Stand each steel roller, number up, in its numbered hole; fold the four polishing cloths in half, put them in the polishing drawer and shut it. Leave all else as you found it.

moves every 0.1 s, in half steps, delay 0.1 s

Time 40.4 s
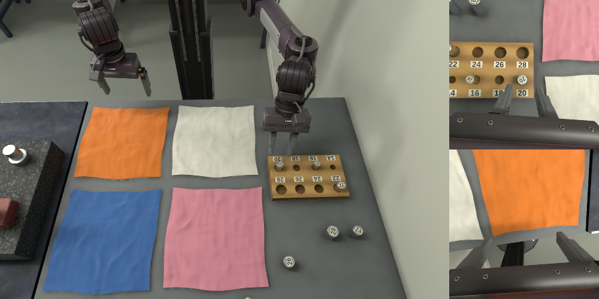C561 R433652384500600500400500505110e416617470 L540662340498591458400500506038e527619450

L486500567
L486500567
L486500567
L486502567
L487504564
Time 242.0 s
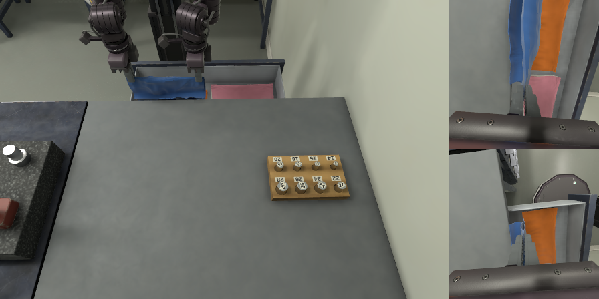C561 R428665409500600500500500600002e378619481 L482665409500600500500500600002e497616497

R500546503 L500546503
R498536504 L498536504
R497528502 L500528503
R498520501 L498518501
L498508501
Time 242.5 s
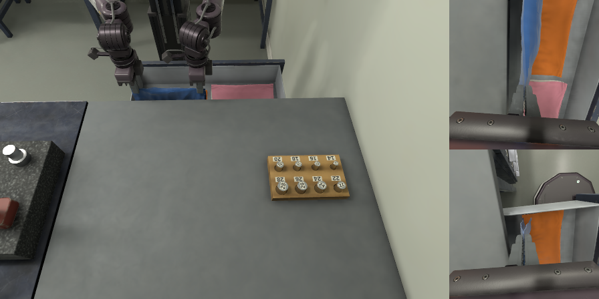C561 R428679409500600500500500600002e383619485 L482679409500600500500500600002e503616496

R500502503 L500502503
hold
hold
R498498501
hold
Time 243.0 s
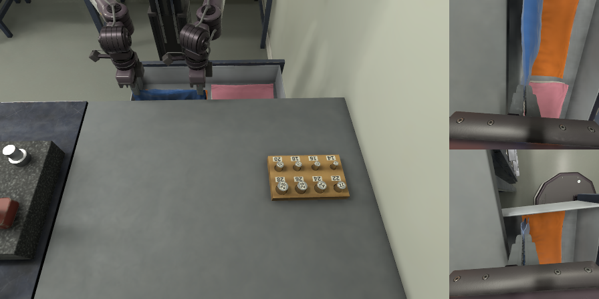C561 R428681409500600500500500600002e384619486 L482680409500600500500500600002e503616496

R499498498 L497500500
R499498498
hold
R498498501
hold
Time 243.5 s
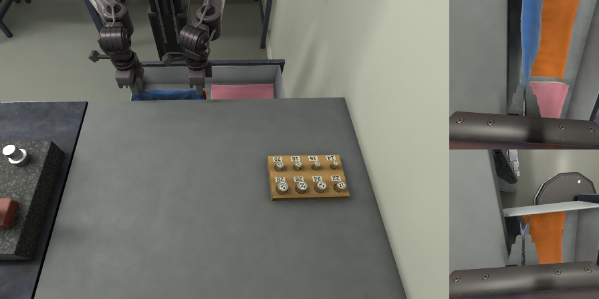C561 R428680409500600500500500600002e384619485 L482681409500600500500500600002e503616496

hold
hold
hold
hold
hold
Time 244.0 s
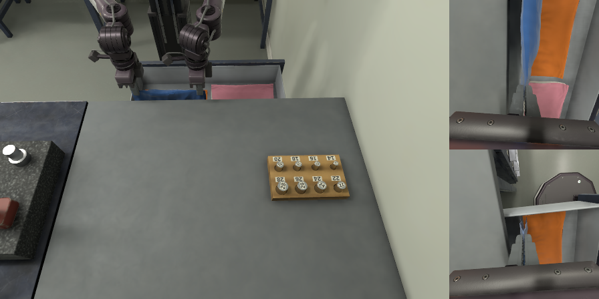C561 R428680409500600500500500600002e384619485 L482681409500600500500500600002e503616496

hold
hold
hold
hold
hold
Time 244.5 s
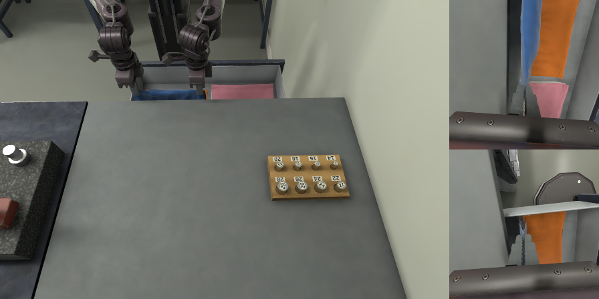C561 R428680409500600500500500600002e384619485 L482681409500600500500500600002e503616496

hold
R500502503 L500502503
R499506506 L499506506500498500500
R499510508 L499510508
R499512511 L500512513
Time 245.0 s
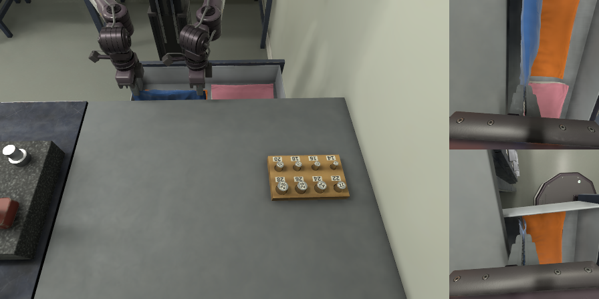C561 R428681409500600500500500600002e384619486 L482681410500600500499500600002e503616496

R500514516 L500514516
R499516521 L500516520
R499518524 L500516523
R499518524 L500516526
R498518527 L500518526
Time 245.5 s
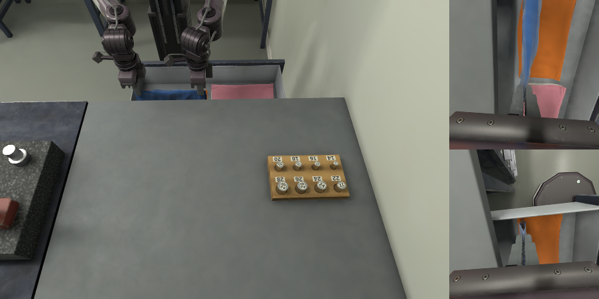C561 R428686413500600500500500600002e385619490 L482686414500600500499500600002e507615499

R498518527 L500518526
R500518526 L497518525
R499520524 L499518524
R499520524 L500520523
R500520523 L500522523
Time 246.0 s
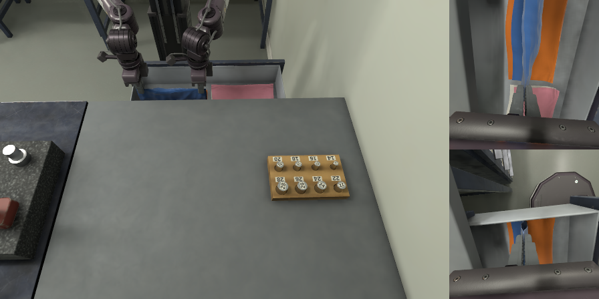C561 R427691420500600500500500600002e385618495 L482691420500600500499500600002e511613502

R500520523 L500520523
R499522524 L497520522
R499522521e495496514 L499520524
R499520524e495496514 L500520523
R497520522 L497520522
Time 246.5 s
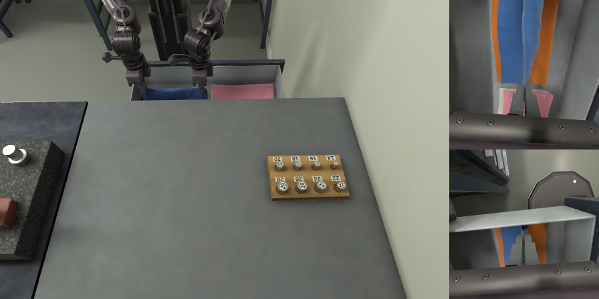C561 R428697426500600500500500600002e385617500 L482697426500600500499500600002e516611504

R499520521 L499520521e502496509
R499520521 L499520521e502496509
R499518521 L499518521e508496504
R499516518 L499514518e510496503
R498512514 L498512514e506498501
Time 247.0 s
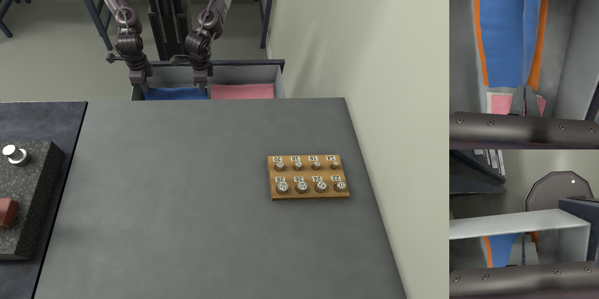C561 R427703432500600500500500600002e386616503 L482703432500600500499500600002e518610505

R499508511 L499508511e504498502
R499506508 L501506507e503500500
hold
hold
L498498501
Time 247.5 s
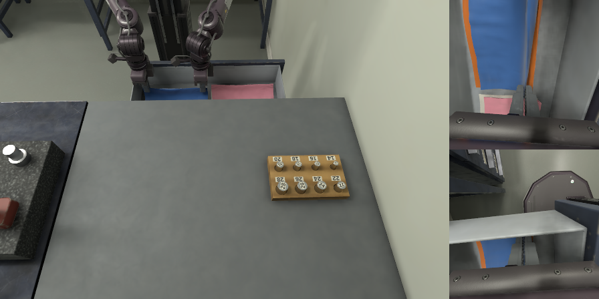C561 R427705434500600500500500600002e387616505 L482705434500600500499500600002e519610505

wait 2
R499500506500500500510 L498498507500500500510
R499500511500500500519 L500498513500500500519
R500500516 L500498516
R499498518500498500528 L498498517500500500528
R498498517 L498500517
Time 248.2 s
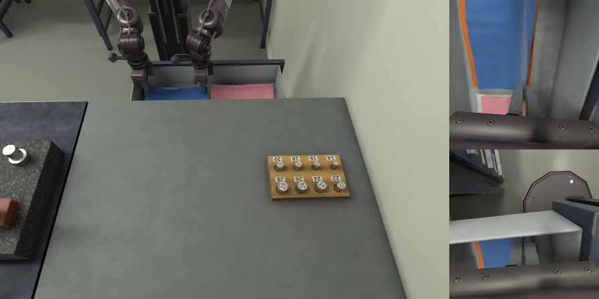C561 R427706436500600500500500600004e386615506 L482705436500600500499500600012e520609507

R500498513 L498500514
R501500507
L500498503
R498500501
L501500502
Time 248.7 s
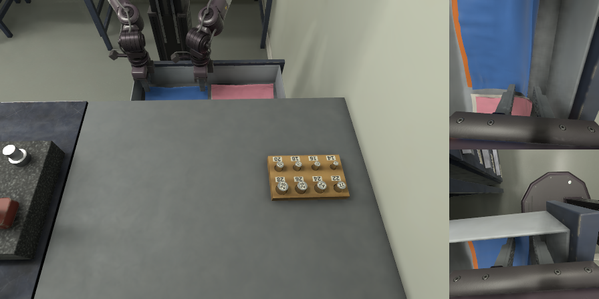C561 R427705439500600500499500600030e385615507 L482705439500600500499500600030e521608508

R498496501 L500498500
R498490501 L498490501
R500480503 L498480501
R500468503498502501500 L501468502498502501500
R498458501 L501458502
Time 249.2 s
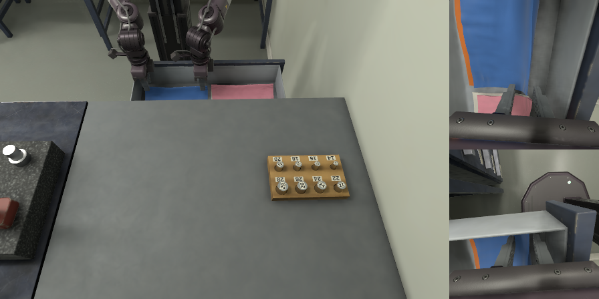C561 R427703438500600500499500600030e384615508 L482703439500600500499500600030e521608509

R498452501 L500452500500500500500
R500448500 L498448501
R499444498 L500446500
R499444498 L500446500
R500446497 L500446497
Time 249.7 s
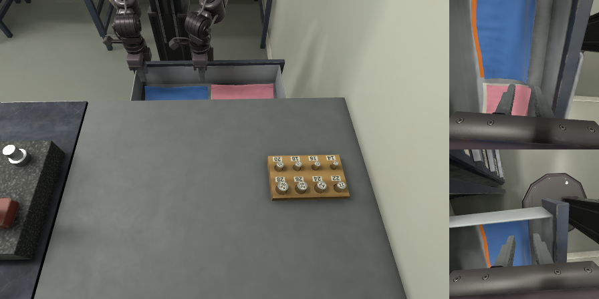C561 R427690438500600499500501600030e375615505 L482690438499600500500500600030e521605514

R500446497 L498446497
R499450498 L499450496
R499456498 L499456498
R500466500 L500466500
R500476500 L500476500
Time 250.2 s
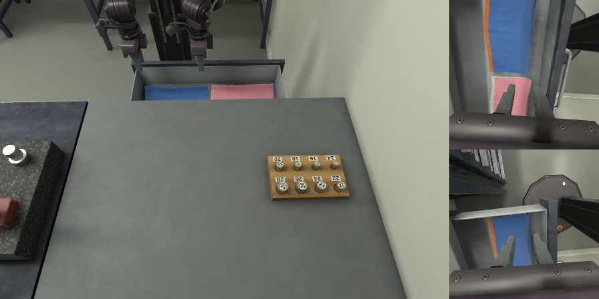C561 R427675437499600499500501600030e365615495 L482676437500600500500500600030e516603519

R498488501 L501488502
R500496503
hold
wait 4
R501500502
hold
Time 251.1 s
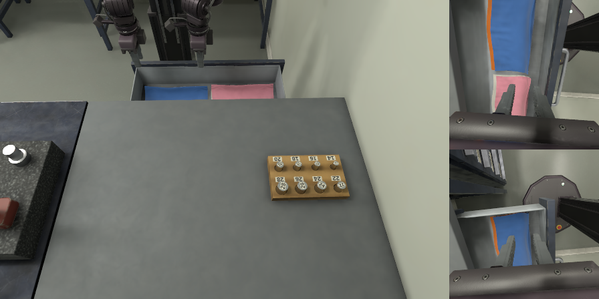C561 R427672437499600500500500600030e363615493 L482673437500600500500500600030e514603520

hold
hold
L501502512494500499500
L503504523489500499500
L504506535483500501500e624448487
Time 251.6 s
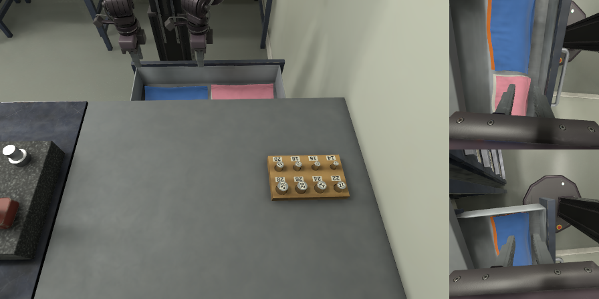C561 R427672437500600500500500600030e363615493 L482673439500600497500503600030e517602520

L503510543481500502500e648436458
L503510546480500500500e642438425
R500500500 L504512548478500502500e609452409
L508512549477500500500e566470428
L512516557476498499500
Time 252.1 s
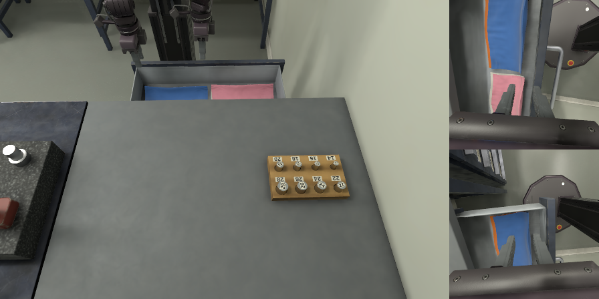C561 R428672437499600500500500600030e363615493 L484676450499598478500522598030e552587505

L511522565472498497500
L509536567472500497500
L505550562474500500500
L504556550479500499500
L504554538483500498500
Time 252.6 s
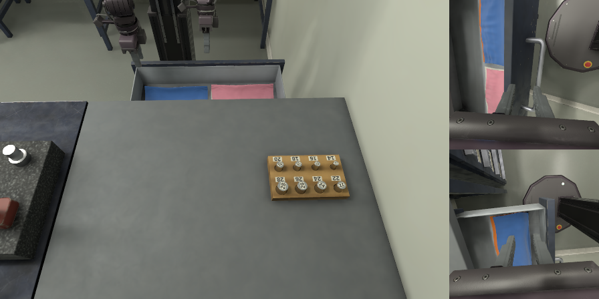C561 R428672437499600500500500600030e363615493 L486686467500589455500545589030e552586507

L502546522490500500500
L501538507494500502500
L500522500
hold
hold
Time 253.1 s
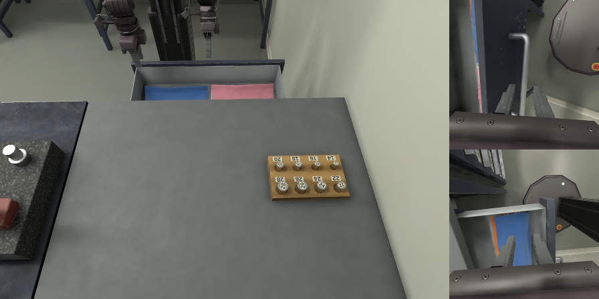C561 R428672437499600500500500600030e363615493 L487696471499586448500552586030e546591510

hold
hold
L499520488499500498500
L499540476
L499546470502498499500
L499542473502498499500
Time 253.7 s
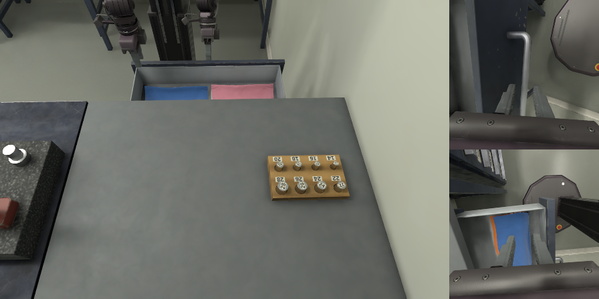C561 R428672437499600500500500600030e363615493 L487702467500585448500552585030e544593509

L500526484
hold
hold
L498498501
L498498501500500500470
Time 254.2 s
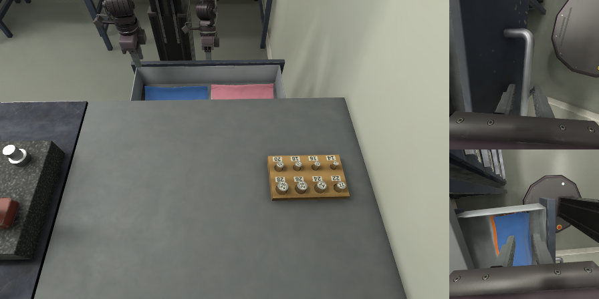C561 R428672437499600500500500600030e363615493 L487706464501586448499552586030e541597508

hold
hold
hold
hold
hold
hold
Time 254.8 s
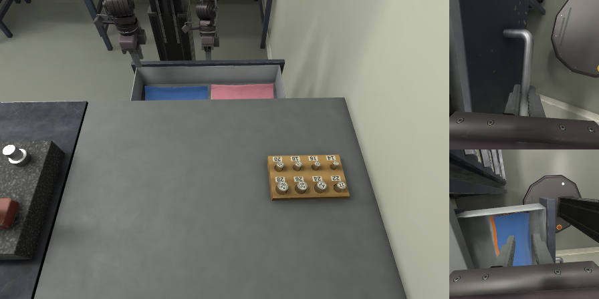C561 R428672437499600500500500600030e363615493 L487706464501586449499551586012e541597508

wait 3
L499500493
L499500486
L499500476
L499498463
L501498449
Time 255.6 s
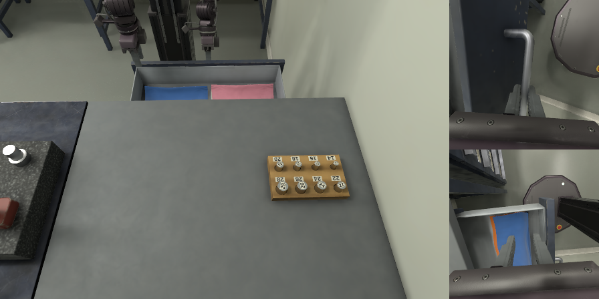C561 R428672438499600499500501600030e363615493 L487706464501586449499551586012e541597508

L499498440
L498498436
L498498436
L498498436
L498498436
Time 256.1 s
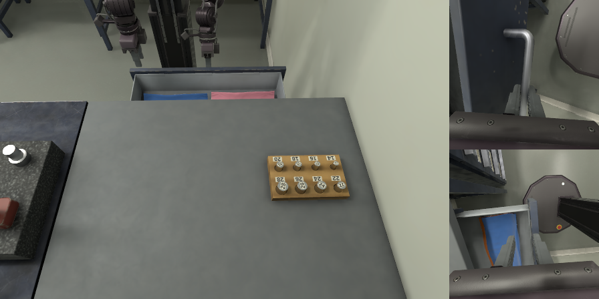C561 R428672438499600499500501600030e363615493 L487706455501587450499550586012e542598504

L498498436
L495498435
L495498435
L495498435
L495498435
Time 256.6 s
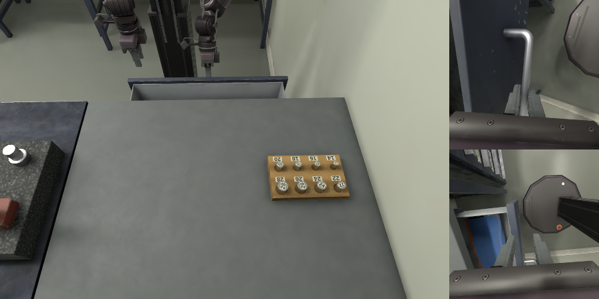C561 R428672438499600499500501600030e363615493 L487706442501586450499550586012e542600499

L493498437
L493498437
L492498438
L493498439
L491498443
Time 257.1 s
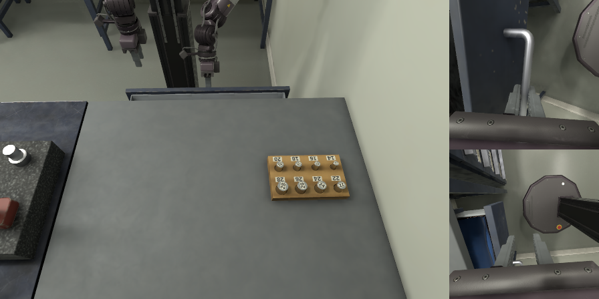C561 R428672438499600499500501600030e363615493 L488706429502586450498550586012e541602495

L491498446
L490498452
L491498456
L489498460
L490498465
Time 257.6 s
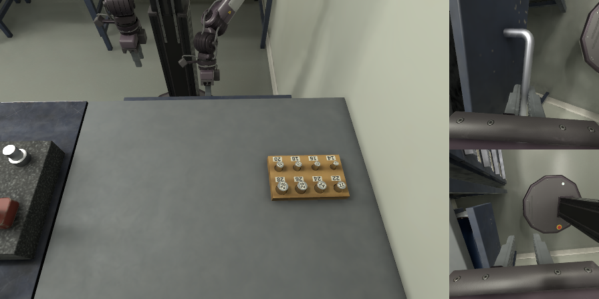C561 R428672438499600499500501600030e363615493 L488706419502586450498550586011e540604491

L490498467
hold
hold
hold
hold
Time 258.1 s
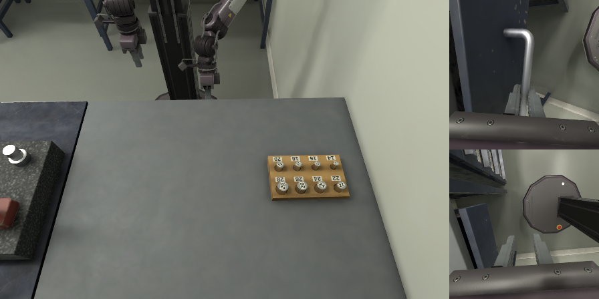C561 R428672437499600499500501600030e363615493 L488706415502586450498550586011e540605489

L490498480
L489498476
L489498473
L491498472
L491498472
L491498472
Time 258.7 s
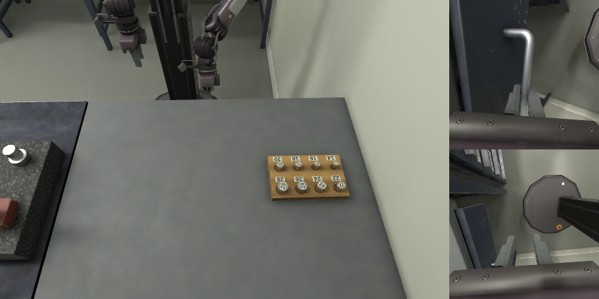C561 R428672438499600499500501600030e363615493 L488706413502586450498550586011e539606488

L489498473
L490498475
L490498475
L490498475
L491498476
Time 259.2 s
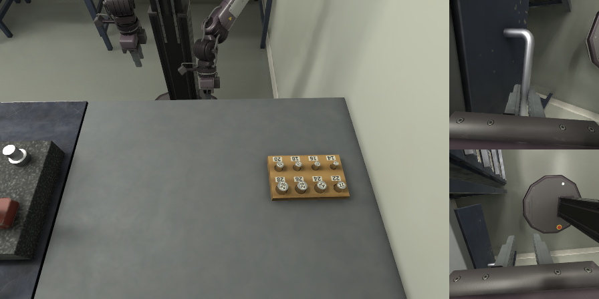C561 R428672438499600499500501600030e363615493 L488706410502586450498550586011e539606487

L490498477
L491498479
L491498482
L489498483
L490498480
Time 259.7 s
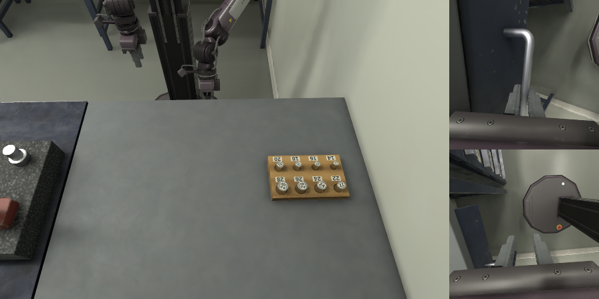C561 R428672437499600500500500600030e363615493 L488706407502586450498551586012e538607486

L490498477
L491498476
L492498473
L492498471
L493498468
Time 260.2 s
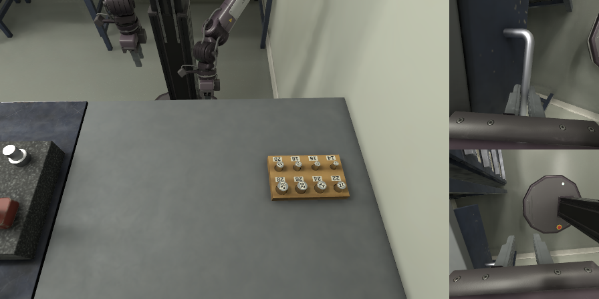C561 R428672438499600499500501600030e363615493 L488706407502587450499550587012e538607486

L498502497500500500500
hold
hold
hold
hold
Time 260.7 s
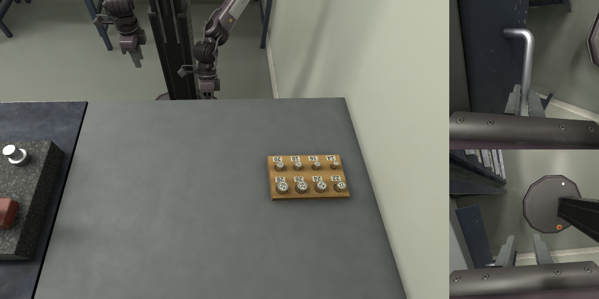C561 R428672437499600500500500600030e363615493 L488706407502587450498550587011e538606486

hold
L498500501500500500500
hold
hold
hold
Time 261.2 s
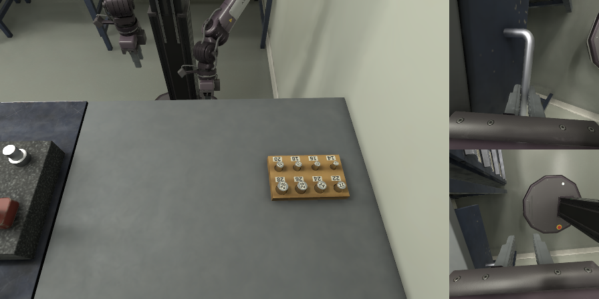C561 R428672437499600500500500600030e363615493 L488706407502587450498550587011e538606486

hold
L500498503
hold
hold
hold
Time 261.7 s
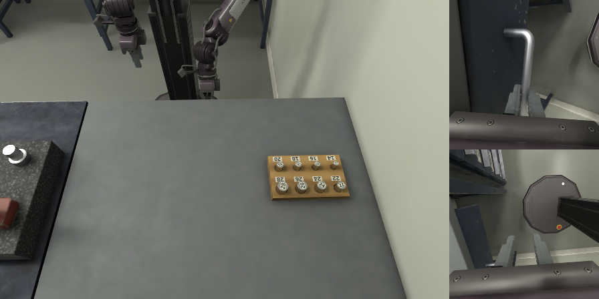C561 R428672437499600500500500600030e363615493 L488706407502587450498550587011e538606486

L500498503500500500520
hold
hold
hold
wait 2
L498496501
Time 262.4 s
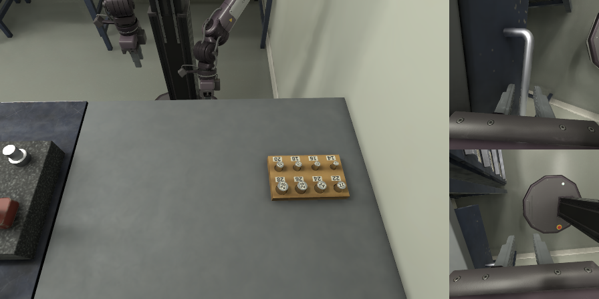C561 R428672437499600500500500600030e363615493 L488706408502587450498550587031e539606486

L497488505
L497476512
L498462520
L499452528499500498513
L497442535
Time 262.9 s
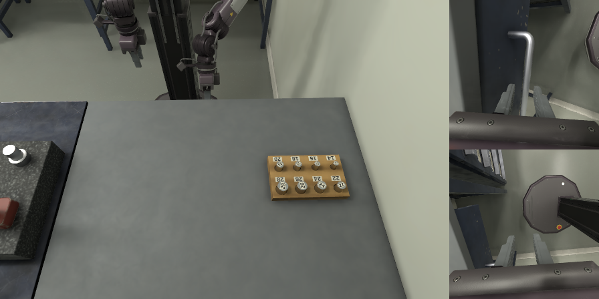C561 R428672437499600500500500600030e363615493 L488700411502587450498550587031e541604488

L497438538500500500528
L498436537
L497438535500500500535
L496448531
L499460524
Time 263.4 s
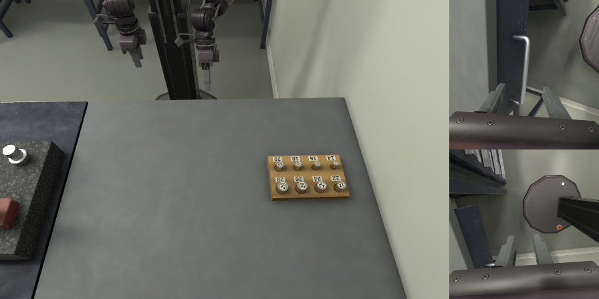C561 R428672437499600500500500600030e363615493 L487683420502587450498550587070e550596492

L498470517
L497480512
hold
L500498503
hold
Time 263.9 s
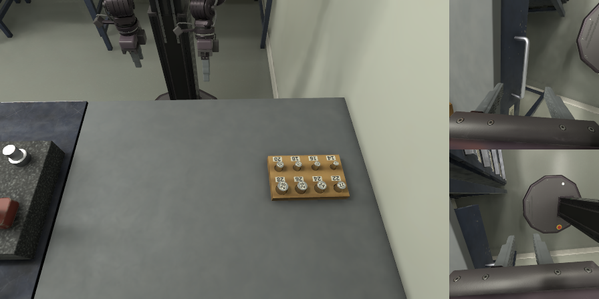C561 R428672437499600500500500600030e363615493 L487677423502587450498550587070e553593493

hold
hold
hold
hold
hold
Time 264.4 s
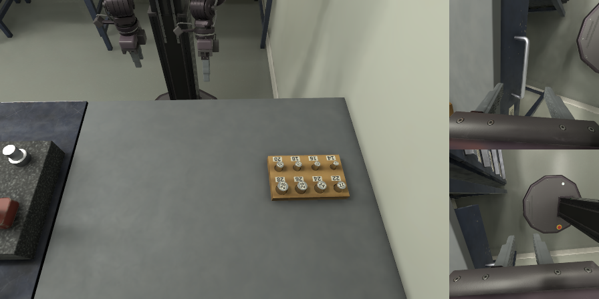C561 R428672437499600500500500600030e363615493 L487677423502587450498550587070e553593493

hold
hold
hold
hold
hold
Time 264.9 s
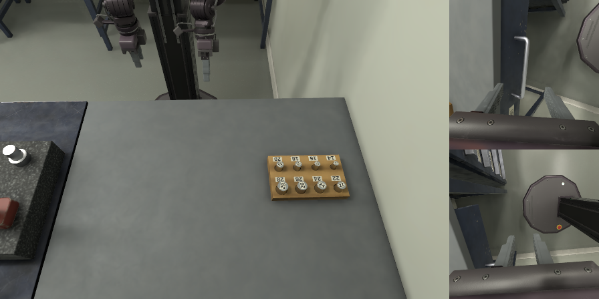C561 R428672437499600500500500600030e363615493 L487677423502587450498550587070e553593493

done
